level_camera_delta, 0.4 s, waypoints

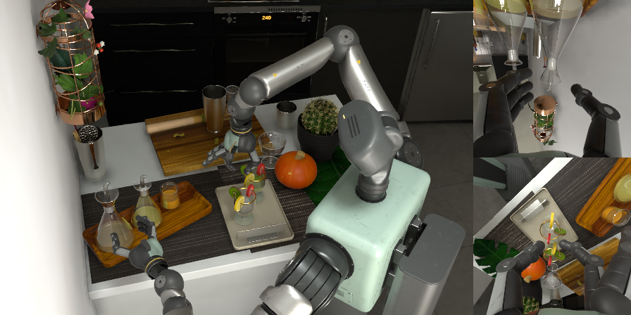R 27 1145 1250, 0 100 1, -96 0 29, 23, tips 0 -21 145, 23 102 129, 0 20 146, -23 102 129. L -289 1233 1075, -57 5 82, -82 0 -57, 63, tips 0 41 145, 23 -40 146, 0 -39 146, -23 -39 146. Base. Camera 1403, 1 66 75, 100 -2 0

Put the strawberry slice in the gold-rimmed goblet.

R499498499500499500501t500500500i500500500m500499500r500500500 L500500500500500500501t500500500i500500500m500500500r500500500 B500500500
